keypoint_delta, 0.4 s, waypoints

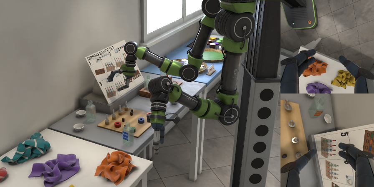R -152 795 1951, -63 77 13, -65 -61 45, 58, tips 0 -38 145, 12 37 147, -12 37 147. L 60 770 1248, 0 100 0, -17 0 -99, 59, tips 0 38 145, 12 -38 146, -12 -38 146. Base. Camera 968, -1 40 92, 100 1 0

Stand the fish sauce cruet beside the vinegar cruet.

R464498482532507556514529399t500500500i500500500m500501500 L500500500500500496501500505t500500500i500500500m500500500 B500500500
